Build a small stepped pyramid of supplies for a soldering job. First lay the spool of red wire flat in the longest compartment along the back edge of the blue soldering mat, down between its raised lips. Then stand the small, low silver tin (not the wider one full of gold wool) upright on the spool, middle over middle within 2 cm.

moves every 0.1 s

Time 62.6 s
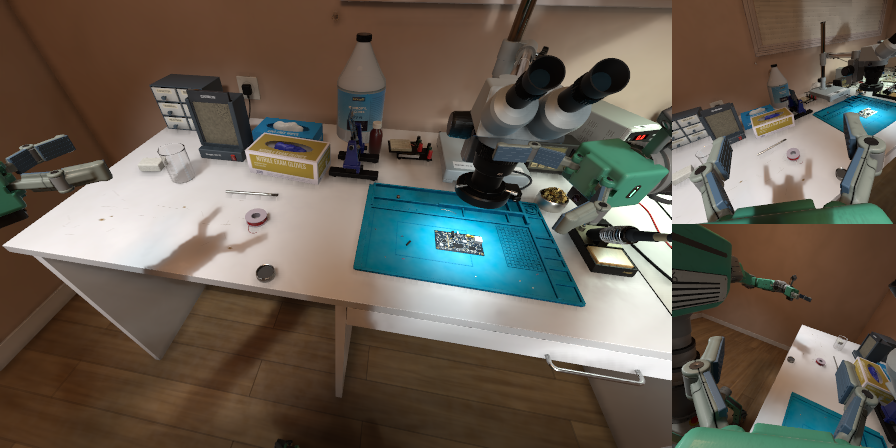C544 R556550320401507490490496599116e646507259 L416549335561507579579494440116e338554220

R501499499 L500498499
B500503498
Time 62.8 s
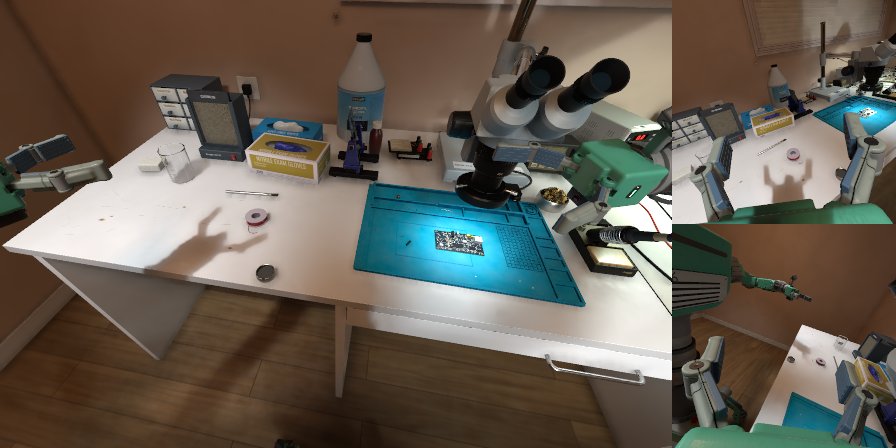C544 R556550320401507490490496599116e646507259 L416549335561507579579493440116e338554220

B500512494
R499498499 B500525489
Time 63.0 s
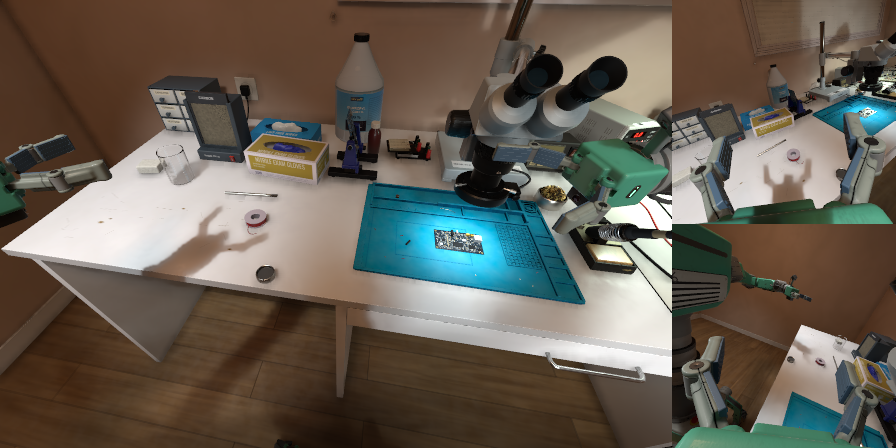C544 R556551320401506490490496599116e645507260 L415548335561507579579494440116e337554220

B500537484
B500547479
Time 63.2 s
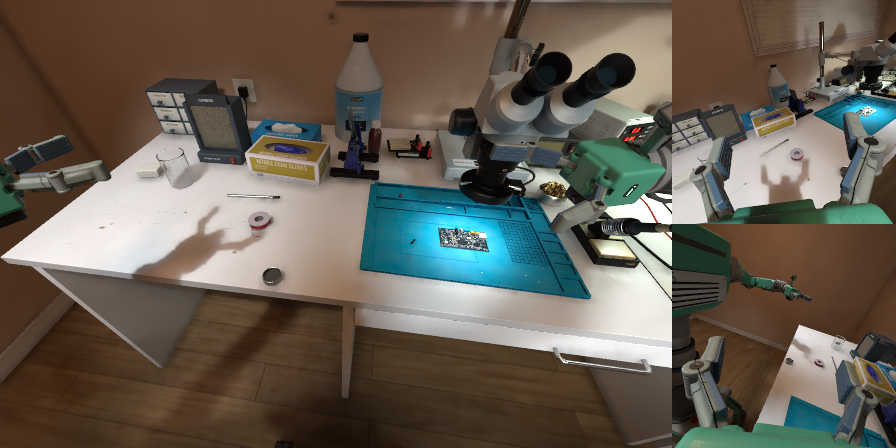C544 R555551320401506490490496599116e645506261 L414549335560507579580494440116e338554219

L491502499 B500555475
B500560473
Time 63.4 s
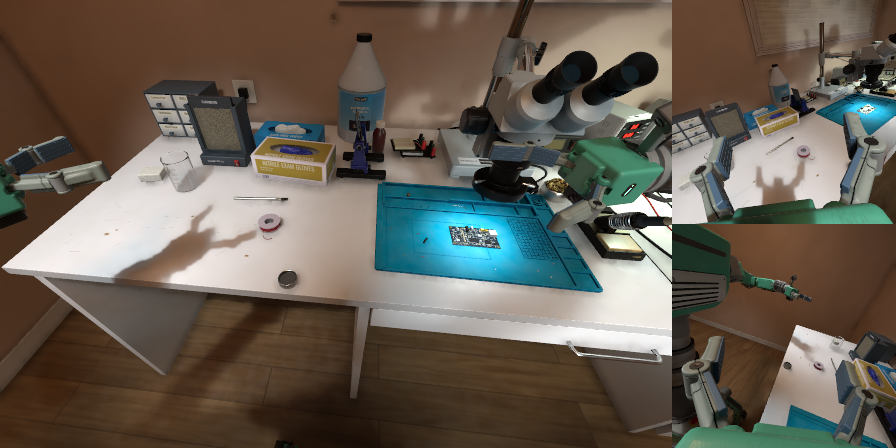C544 R554550320401507490490496599116e646506261 L415549335560507579580493440116e340554218

B500563471
B500563471
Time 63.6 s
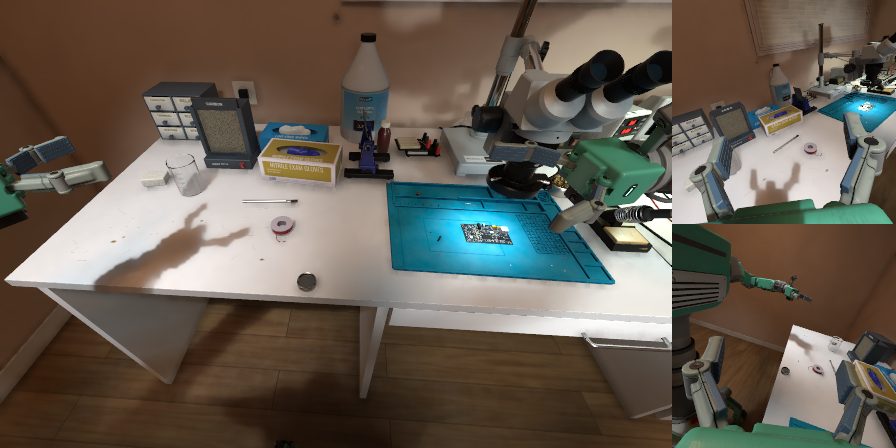C544 R555550320401507490490496599116e648506261 L415549335561507579579493440116e341554218

B501561472
B501556474
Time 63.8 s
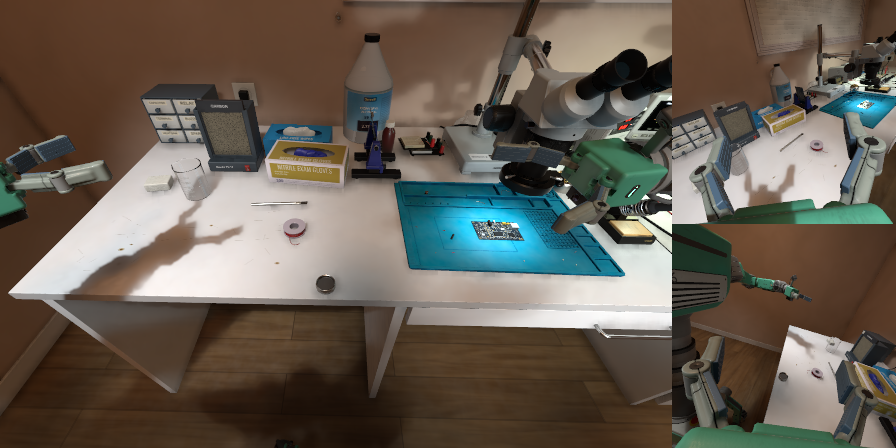C544 R556550320401507490490496599116e649507260 L416549335561507579579493440116e342554218

B500550476
B500542480
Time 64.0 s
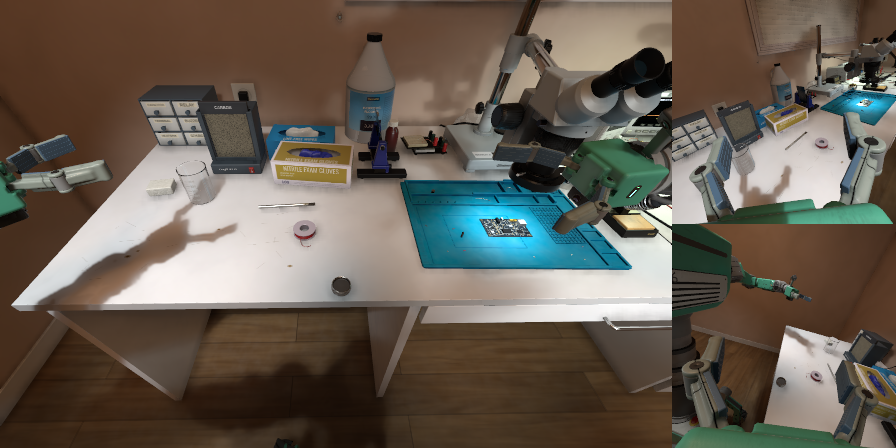C544 R557550320401507490490496599116e649507260 L416550335561507579579493439116e342554219

B500532485
B500521490
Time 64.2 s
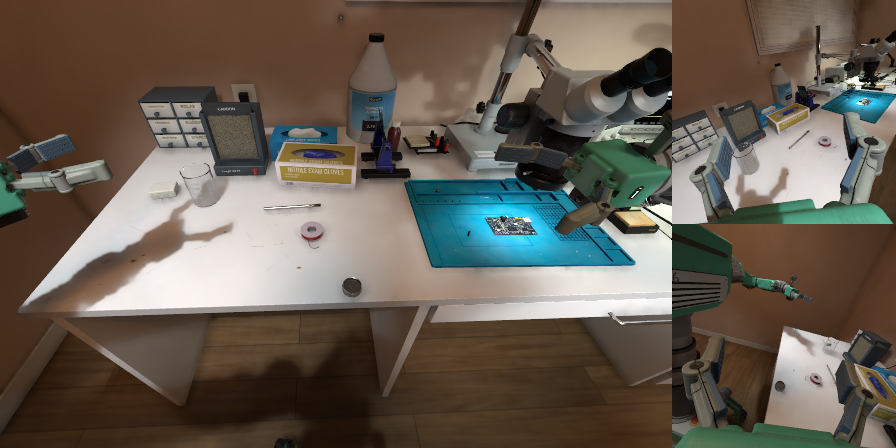C544 R558550320401507490490496599116e650507259 L417550334561507579579493439116e342554220

B500509496
hold
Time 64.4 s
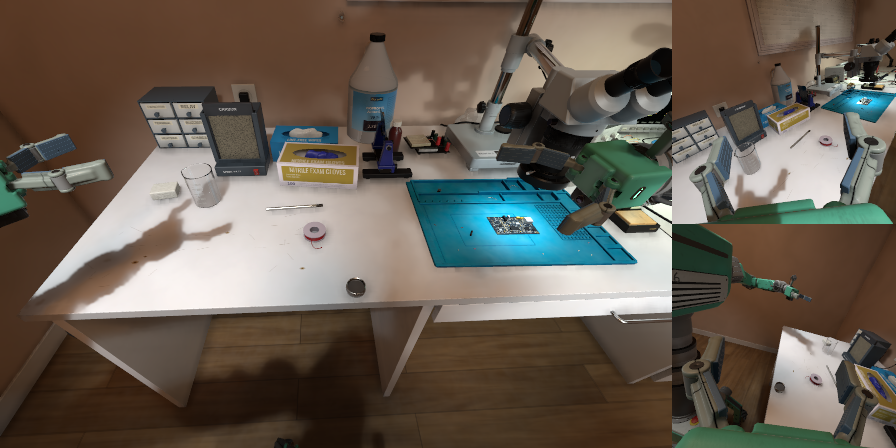C544 R558550320401507490490496599116e649507258 L417550334561507579579493439116e341554221

hold
hold
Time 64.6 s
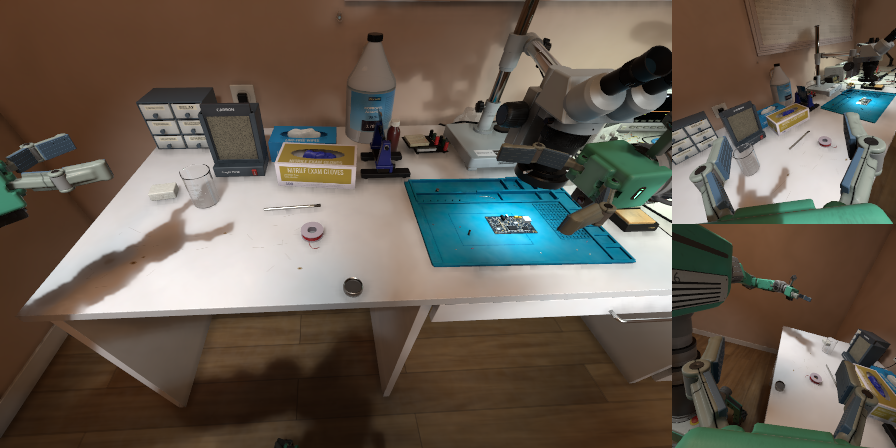C544 R558550320401507490490496599116e647507258 L416549334561507579579494439116e338554221

hold
hold
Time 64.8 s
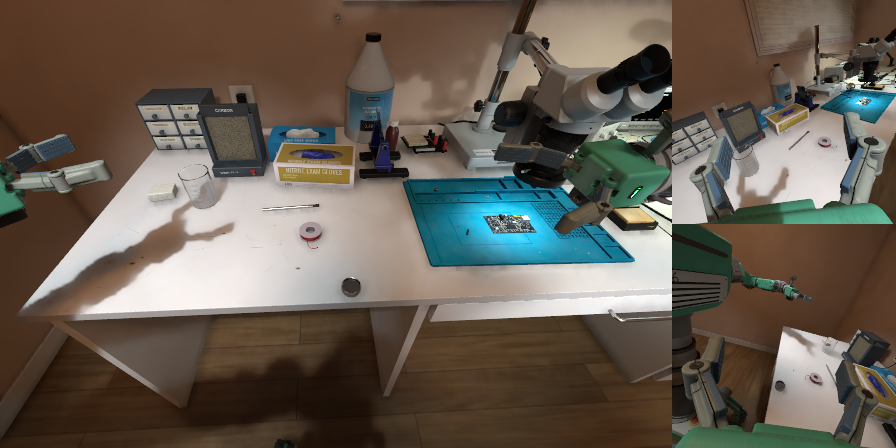C544 R557550320401507490490496599116e646507259 L416549334561507579579494440116e338554220

hold
hold
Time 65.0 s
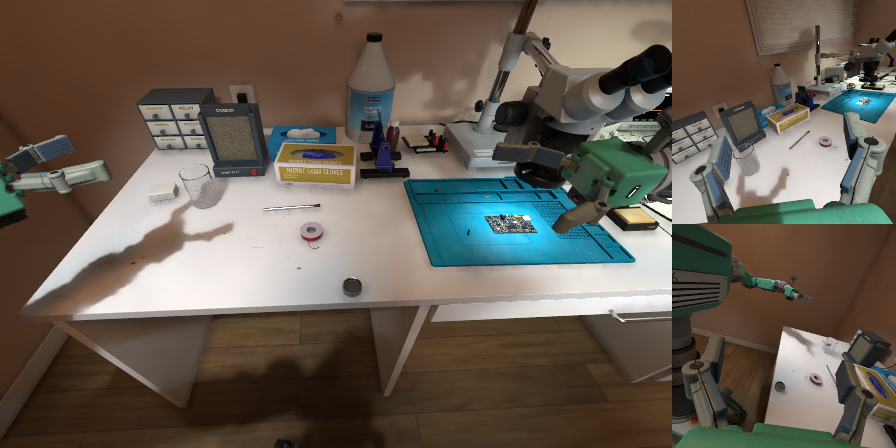C544 R556550320401507490490496599116e646507259 L416549335561507579579493440116e338554220

hold
hold
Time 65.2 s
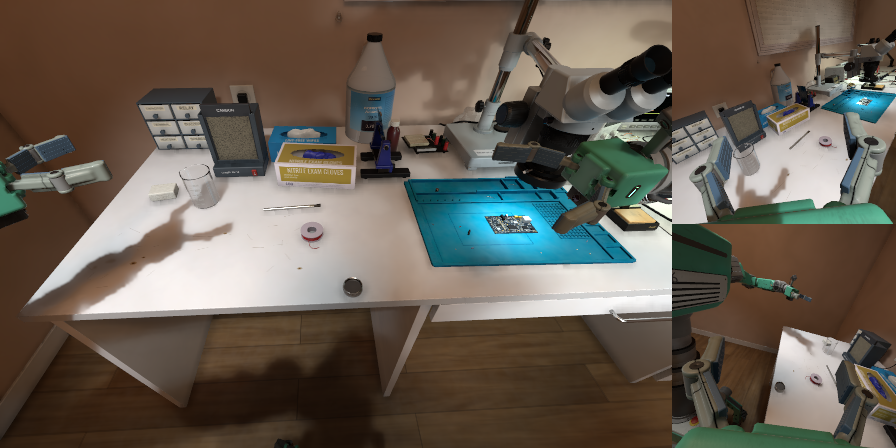C544 R556550320401507490490496599116e646507259 L416549335561507579579493440116e338554220

R494503504500500499500
R485508510500501497500
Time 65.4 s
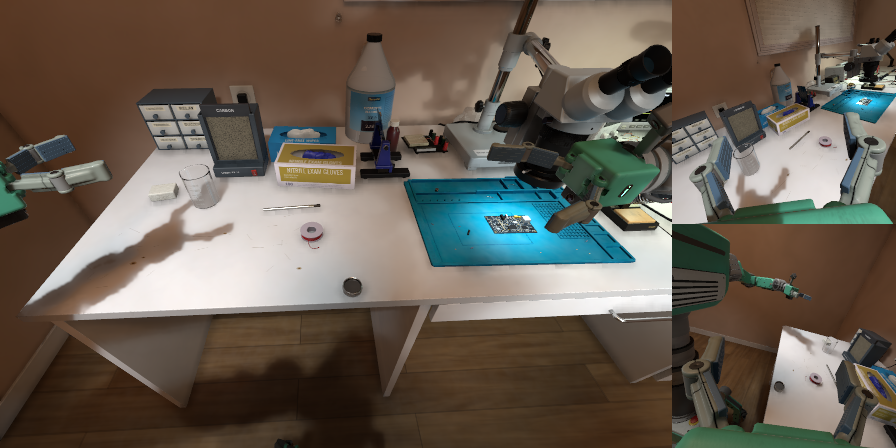C544 R554551322401508490490496599116e645506260 L416549335561507579579493440116e338554220

R475514516500502495500
R469519520500503493500
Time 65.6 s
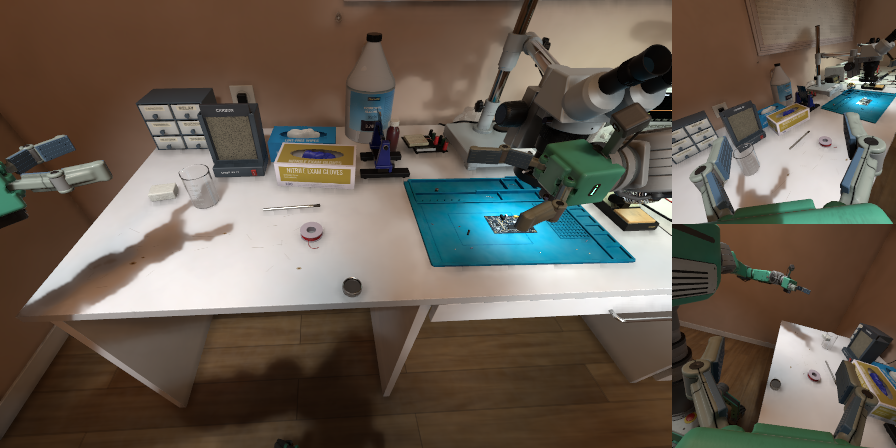C544 R548555325401513492491497600116e641506266 L416549335561507579579493440116e338554220

R465522523499503491500
R463523525499503490493
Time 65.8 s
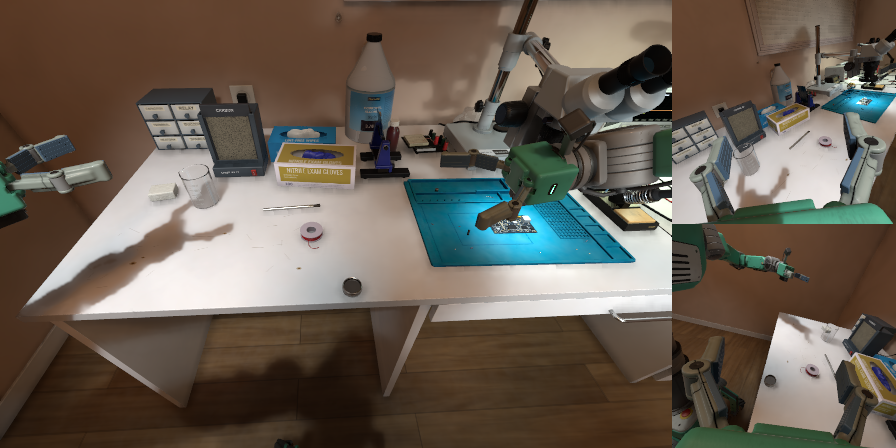C544 R540561331402520493493498600116e635505273 L416549335561507579579493440116e338554220

R462524525500504489500
R463525525500504489485
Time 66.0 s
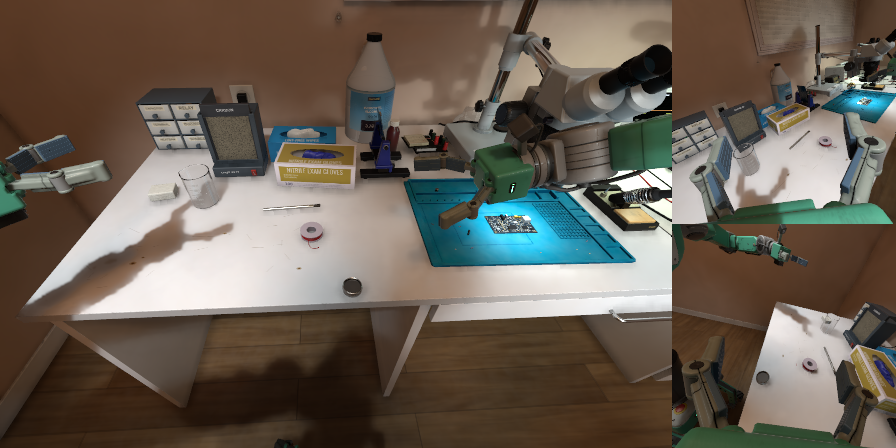C544 R532566337404528496495499600116e628504280 L416549335561507579579493440116e338554220

R464526524500504489500
R464526524500505488483
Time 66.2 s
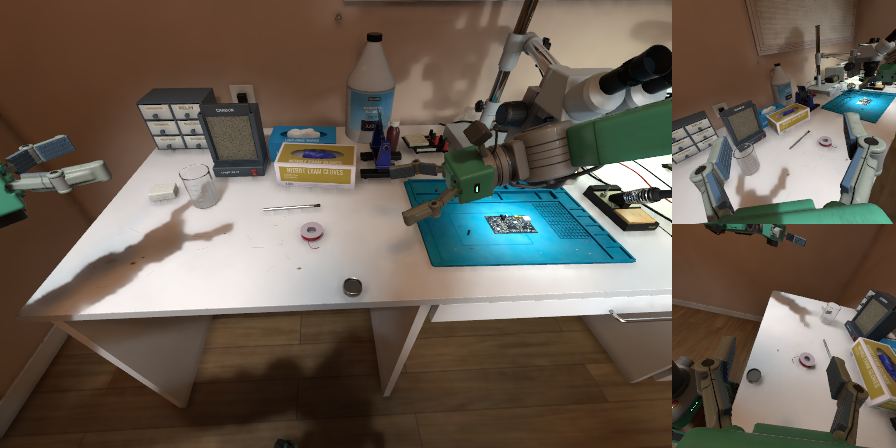C544 R523572342407536498498499600097e619504287 L416549334561507579579493440116e338554220

R465527524499505488500
R466528524499505488492
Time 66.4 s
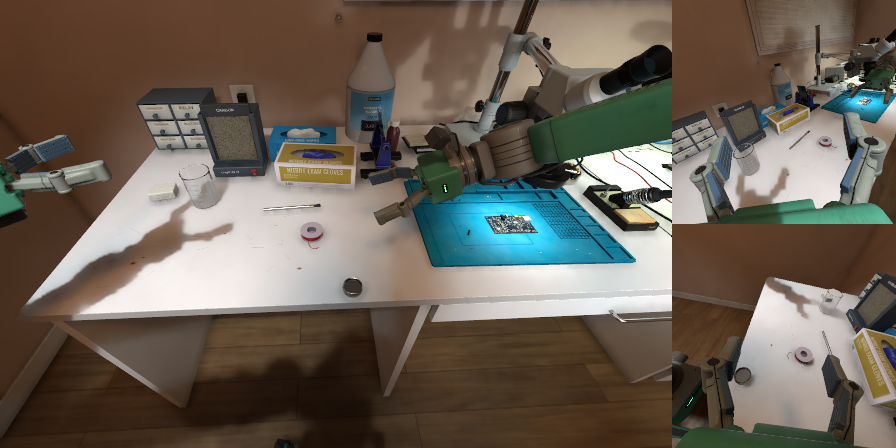C544 R515579348410544500501501600089e610504293 L416549334561507579579493440116e338554220

R466530524500505488500
R467530524500504489496
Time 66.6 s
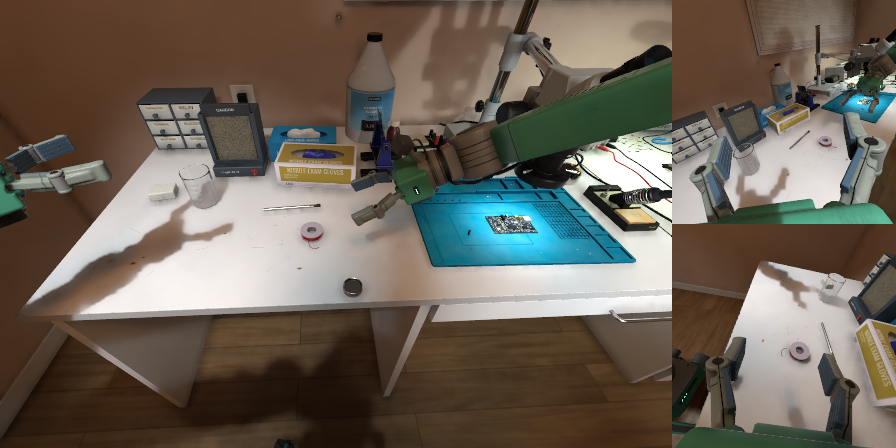C544 R508586353414551503504501600082e599505297 L416549334561507579579493440116e339554220

R468531523500504489500
R469532522500504490500
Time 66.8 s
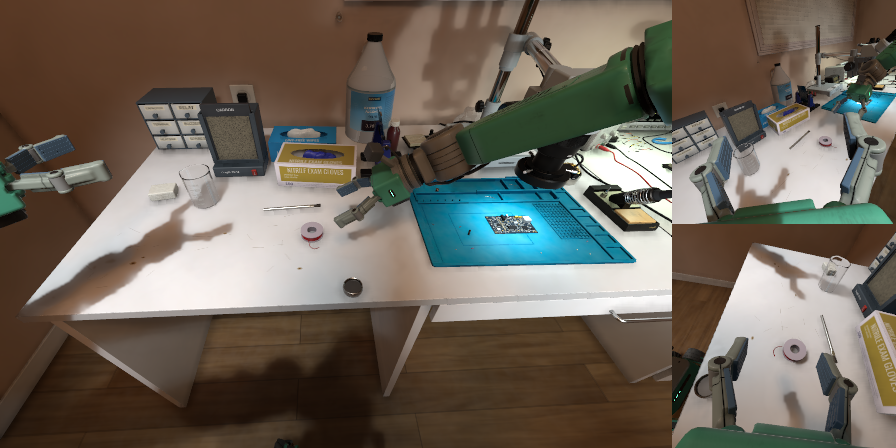C544 R501593358419558504506501600081e588508301 L416549334561507579579493440116e339554220

R472530519500504491500
R476527517500503493500
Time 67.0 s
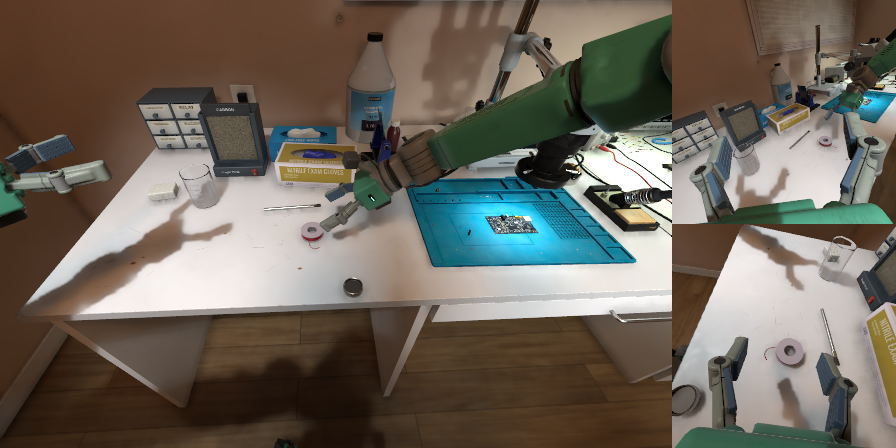C544 R494600362423563506508501600082e578511304 L416549334561507579579493440116e339554220

R482521513501502495500
R488515508501502497500
